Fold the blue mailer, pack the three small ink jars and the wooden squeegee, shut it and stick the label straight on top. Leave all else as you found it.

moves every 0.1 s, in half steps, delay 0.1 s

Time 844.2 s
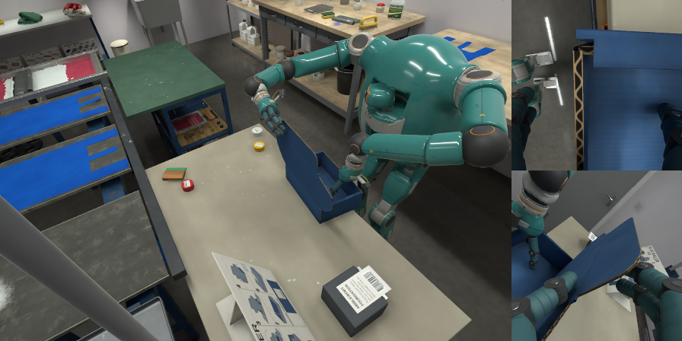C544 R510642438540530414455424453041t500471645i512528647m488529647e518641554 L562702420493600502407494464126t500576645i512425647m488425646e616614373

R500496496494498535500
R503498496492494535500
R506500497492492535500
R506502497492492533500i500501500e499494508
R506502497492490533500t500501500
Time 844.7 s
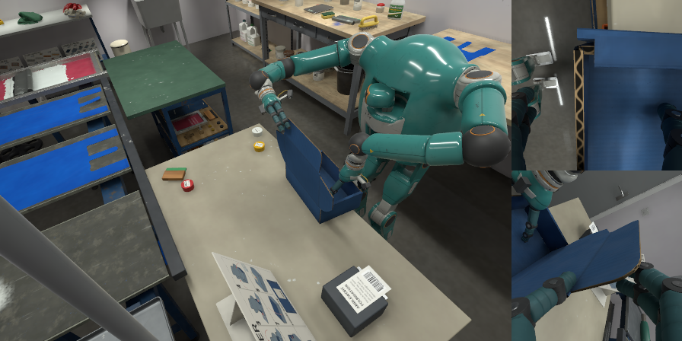C544 R512641439534536413485411458043t500469645i512529647m488529647e518640557 L562702420493600502407494463126t500576645i512425647m488425646e616614373

R506502497492490535500
R506504497490490535500 Lt500476507
R506506497488490536500t500502500
R506506497488490536500
R506506497489492538500
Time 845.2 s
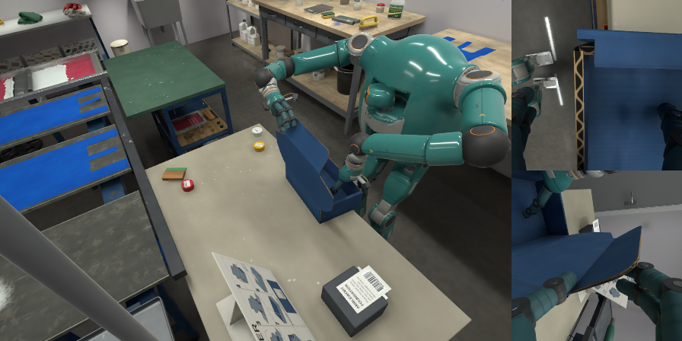C544 R514641440530537412515407466042t500470646i512529646m488529647e519641559 L562702420493600502407494463126t500576645i512425647m488425646e616614373

R506506497489494538500
R506506497488496536500e504504518
R506508497486496536500
R506508497487496538500i500501500
R506510499486498536500i500501500
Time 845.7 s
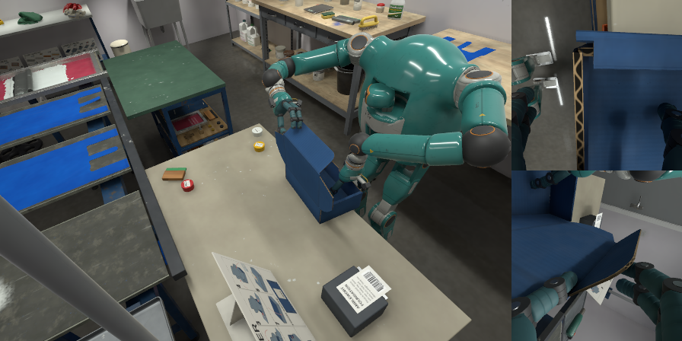C544 R517642440521534408549415479041t500470646i512529647m488529647e520644564 L562702420493600502407494463126t500576645i512425647m488425646e616614373

R506510497486498536500
R504514498486498536500
R504514498486498536500
R504514500488498536500t500498500
R504516498488498536500t500497500e508512517
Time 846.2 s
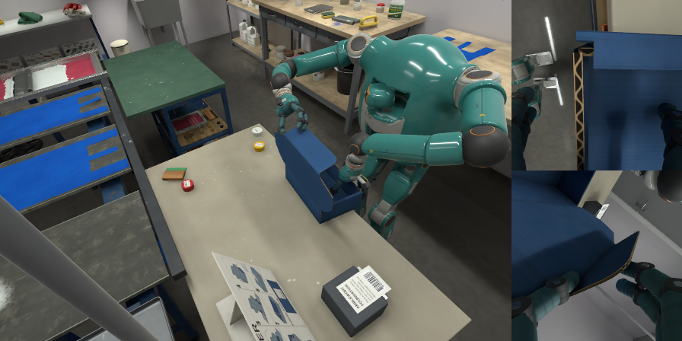C544 R518644441511527404574434490039t500473645i512530647m488529647e523648569 L562702420493600502407494463126t500576645i512425647m488425646e616614373

R504516498486500534500
R504518498486500534500t500496501
R502520498488498536500t500496501
R502520498488498534500t500495501
R502522498488500534500
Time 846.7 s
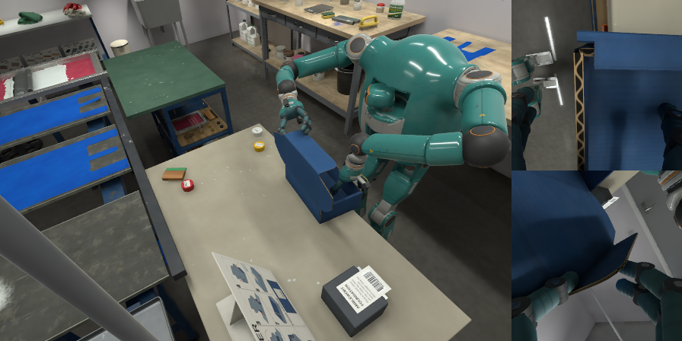C544 R520646442504515401592461498041t500471645i512530647m488529647e526653572 L562702420493600502407494463126t500576645i512425647m488425646e616614373

R502522498488500534500t500495501
R500522498490500530500i500499501
R498516496496500517500
Ri500499500
Rt500497500
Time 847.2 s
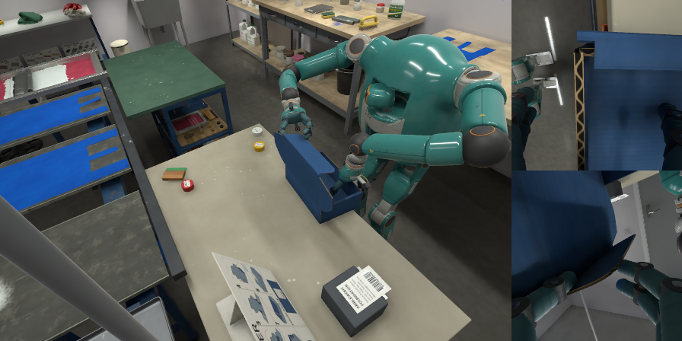C544 R521649442501508400598481500043t500469646i512528647m488529647e528657574 L562702420493600502407494463126t500576645i512425647m488425646e616614373

hold
R496508497501500496500t500494500i500504500m500504500
R494504497506500485500t500488500i500511500m500509500
R492498497513500472500t500487499i500513499m500509500
R490494497514498466500i500511499 Lt500475506
R490494499514500464500t500496500i500503500
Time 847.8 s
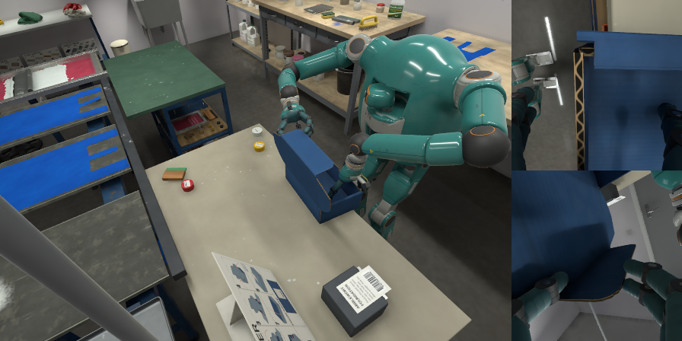C544 R520648442503513401595468499062t500459645i512539647m488537647e527655573 L562702420493600502407494463126t500576645i512425647m488425646e616614373

R490494499514500464500t500499500i500499500
R492492499514500466500t500509500i500492500m500494499
R492492497514500466500t500517498i500487499m500488498 L517538492t500475507
R492492497514500464500t500523496i500483497m500484497
R492492499514498466500t500497501i500503501m500505501
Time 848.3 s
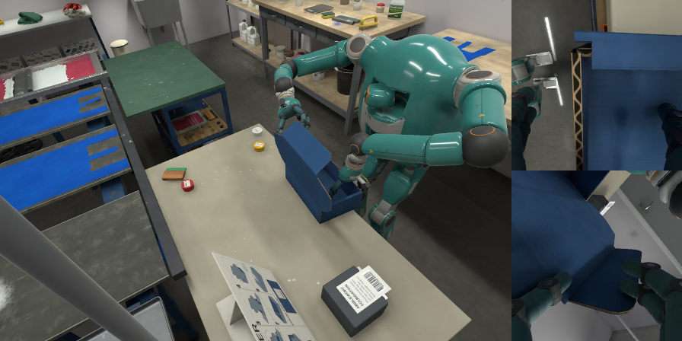C544 R518646443510525404577437491040t500472644i512530645m488528645e524649571 L562702420493600502407494464126t500576645i512425647m488425646e616614373

R492492499514500466500t500489502i500508501
R490494501512500470500
R489500505509500473500i500505500m500506500
R484506518508500465500m500504500
R476512531508498455500
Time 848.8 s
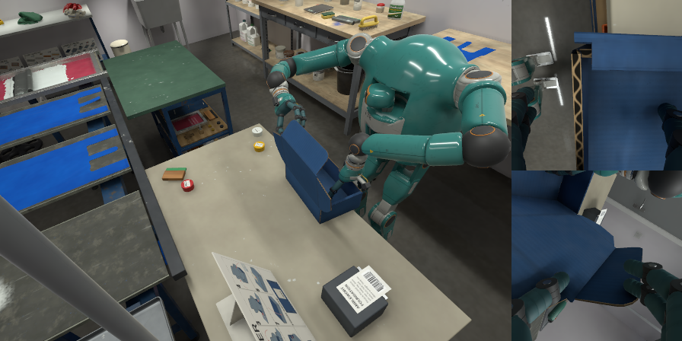C544 R517644445518531407558420485059t500461646i512537646m488538647e523646570 L562702420493600502407495464126t500576645i512425647m488425646e616614373

R471514538508498449500
R469516540509498444500
R469518542511498442500e508508513
R469518542509498442500m500499500e505506511
R469518544509500442500 Lt500475507
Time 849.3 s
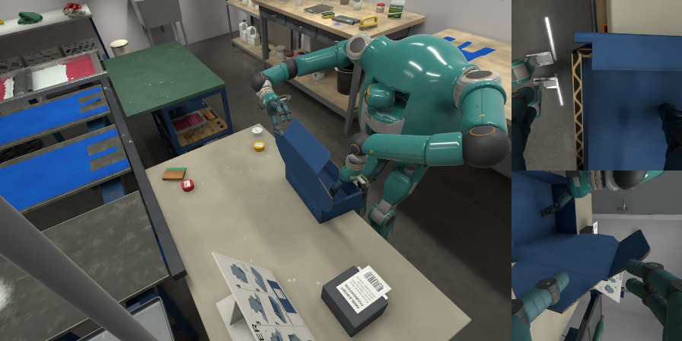C544 R510648457534526410511404476061t500461646i512538646m488540647e525650573 L562702420493600502407495464126t500576645i512425647m488425646e616614373

R471518542509500444500 Lt500476507
R472524534501506458500m500499500
R471534524489514473500
R471546512477524493500
R470548500471532510500 Lt500477507
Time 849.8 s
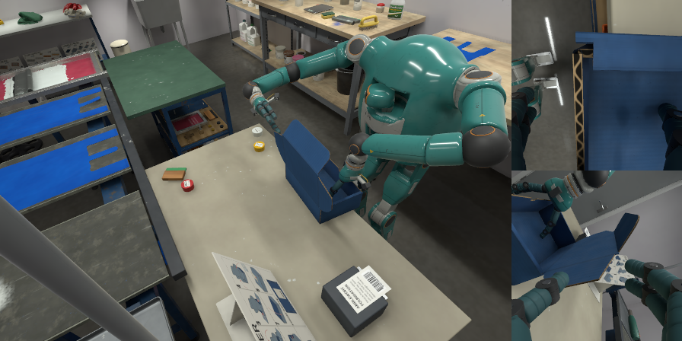C544 R501655467533507406472405483060t500461646i512538646m488539647e531660578 L562702420493600502407495464126t500576645i512425647m488425646e616614373

R462534485481522510500e523546489
R456514473e492510465
R472504467e483498464
R495506462e491502475 L515540492
R510504454500502500500e493504479
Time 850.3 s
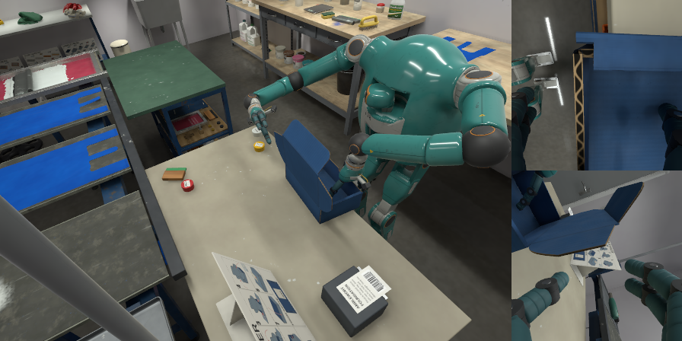C544 R494659461524500403475403494060t500461646i512538646m488539647e532665573 L562702420493600502407495464126t500576645i512425647m488425646e616614373

R516504450 Lt500477507
R510502467
R502502486 Lt500477507
hold
Lt500478507
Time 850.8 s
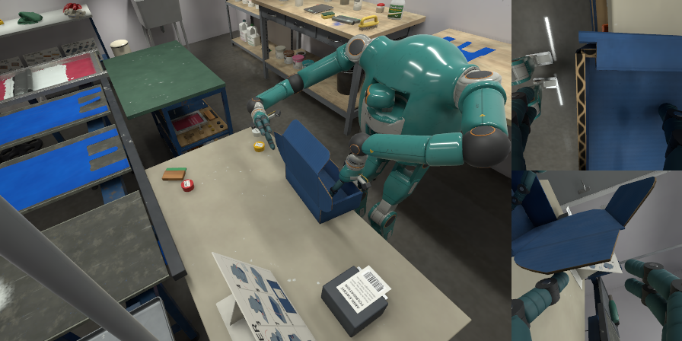C544 R497659454523500403476403494060t500461646i512538646m488539647e531666568 L562702420493600502407494464126t500577645i512425647m488425646e616614373

R500502500
R521502507
R546502514
R560500515
R564498510500500502500e522500544
R558498499499500506500e516500530
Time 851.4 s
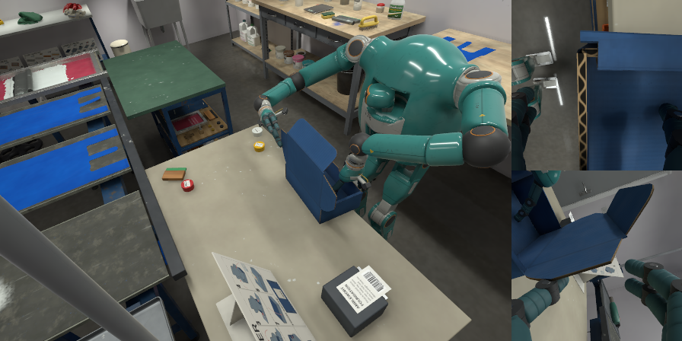C544 R506659457522500402476403494060t500461646i512538646m488539647e535668575 L562702420493600502407494463126t500577645i512425647m488425646e616614373

R553498489496498515500e512506515
R550502480495498523500
R543500470494498531500
R534502464492498533500
R525502459492498533500
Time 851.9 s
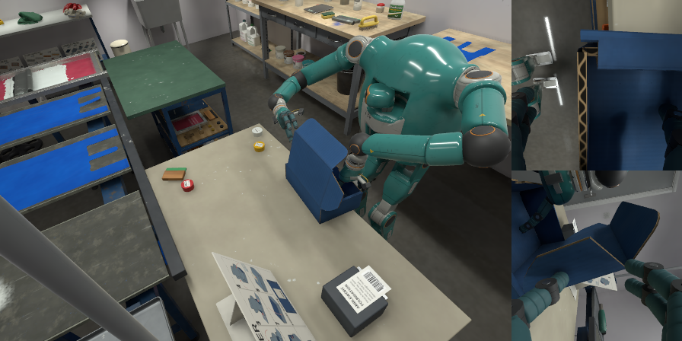C544 R520658455522500402494400499060t500461646i512538646m488539647e538669580 L562702420493600502407494463126t500577645i512425647m488425646e616614373

R517506456494500533500
R506506451496500529500
R491506447497500521500
R479506442496500513500e483504446
R467506446497500506500t500499500e483502446
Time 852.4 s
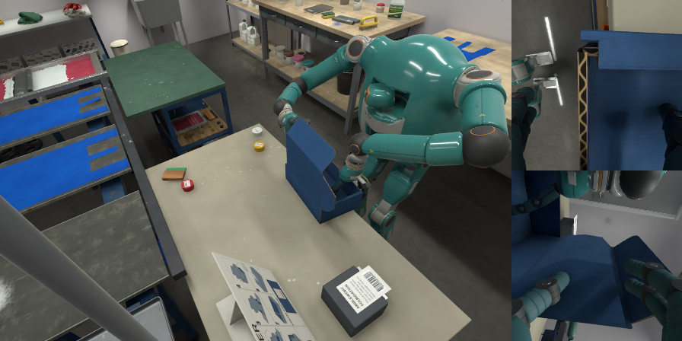C544 R524658444522500403522403505060t500461646i512538646m488539647e536672570 L562702420493600502407494463126t500577645i512425647m488425646e616614373

R462506454500500502500e488502449
R472504471e494500469
Re497498490
hold
hold
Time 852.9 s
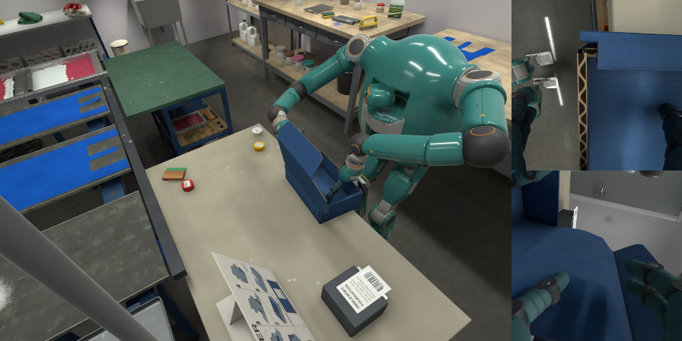C544 R519659435523500403525403506060t500461645i512538646m488539647e534672560 L562702420493600502407494463126t500577645i512425647m488425646e616614373

R520502514t500494500i500504500m500503500 L517514494t500484503i500509500m500509500
R546502530t500493500 L520490496t500484501i500513500m500513500
R563498538m500503500 L516474498t500486501m500512500
R569496538t500496500e513486557 L506462501t500490500i500510500m500511500
R554498527502500502500t500499500e502476544 L496438502503498490500t500494500i500511500m500512500
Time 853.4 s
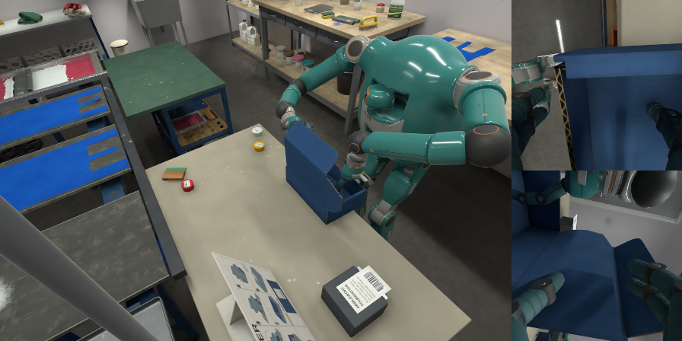C544 R529658442522500402525403506069t500455645i512541646m488541647e535672568 L565698419501600504407502462107t500562646i512438647m488439647e617612372

R534504516508500503500t500501500e490464530 L493420505503496492500i500511500m500512500
R523510505521500505500t500502500e460420521 L492424503t500494500i500511500m500511500
R518508498532502510500e437368510 L492428501501498496500t500493499i500511500m500512500
R514512498536504512500e445370499 L497450490505494493500t500492499i500511500m500511500
R514510500534504512500e470422488 L503474473515484492500t500492500i500509500m500505500
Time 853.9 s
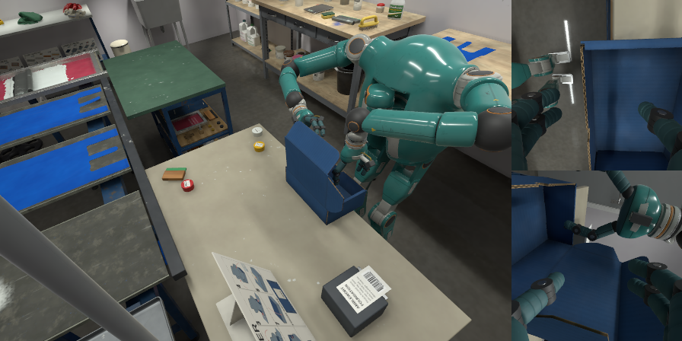C544 R537659445519522404533407485068t500456645i512542646m488541647e525646576 L563676419506600507409508459078t500552646i512456647m488458647e619601374

R514510498534504512500e483470480 L509490461523478491500t500492500i500504500m500504500
R516512496538504511500 L510494452527474489500t500491500i500503500
R518514496546506514500 L513492442532468486500t500501500i500501500m500501500
R520514496553506518500 L516488432536464485500t500494499i500509499m500509499
R524514495555506519500 L517488427538462485500t500496500i500501500m500501500e550518480
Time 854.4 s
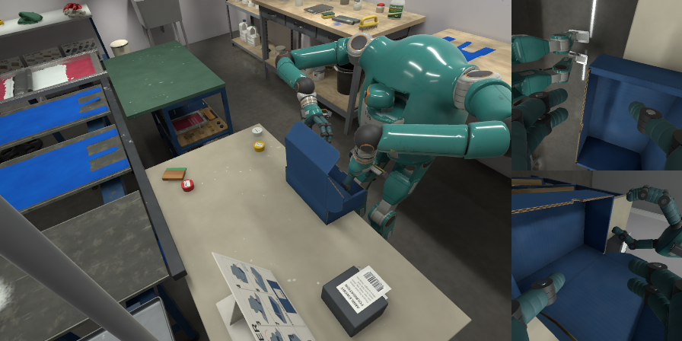C544 R541663445509559420544426450068t500456645i512542646m488542647e519636565 L566672406510593536426531441065t500545646i512462647m488462647e632605367

R524516495555506519500 L517488427538462485500t500488499i500507499m500507499e542518485
R519518494555508519500 L517488429538460485500t500498500i500497500m500497500e535522488
R512526482555508519500 L515486430538460485500e529522490
R501546462555506519500 L518490431540462485500e521526491
R489560447555506519500 L518490431540462485500e517528494
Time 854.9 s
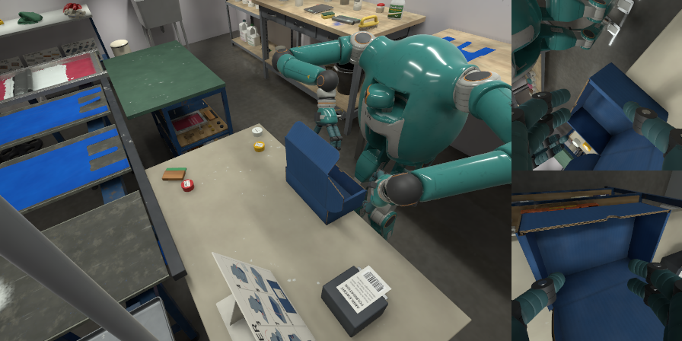C544 R545671441489591459551470419068t500456645i512542646m488542647e517623532 L571667387501571570456564436059t500539645i512463647m488463646e641611364

R484564439553506520500 L518488431538462485500e515532494
R483570448544506517500 L507490441538462485500e507548495
R480584468525504509500 L479498462538462483500e492566499
R476582485 L455498479538460485500e480570502
R482572498 L446502489538460485500e481568506
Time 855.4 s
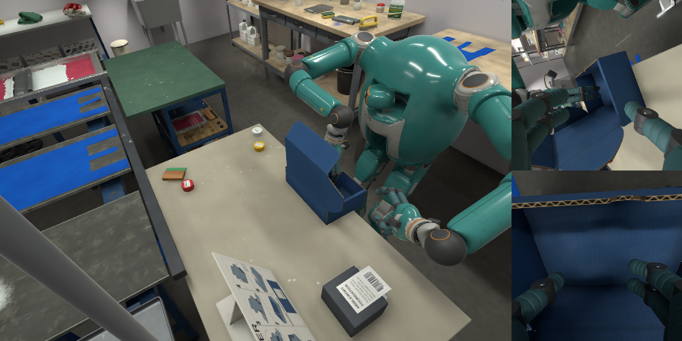C544 R540689431476597491549504413068t500456645i512542646m488542647e525624507 L569664374481545587485586452060t500539645i512462647m488462646e642621363

R492550499 L448502488540462483500e485566510
R500526498 L450504486540462483500e491564511
L448500486538460485500e501560510
R500500500 L448498488538460485500e509558511
L448502488538460485500e514558512
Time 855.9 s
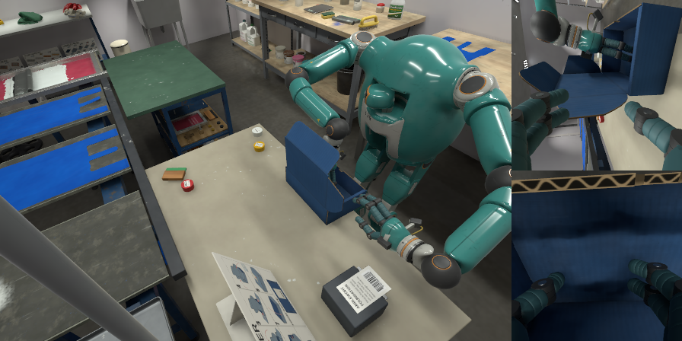C544 R538697430476597490549503413068t500456645i512542646m488542647e526630506 L554662370453517586511598486060t500539645i512462647m488462646e639639366

L448502488538462485500e516558512
L448500486533468488500e504550516
L446504487517480494500e470536520
L449502492e450518520
L463504511e464516517
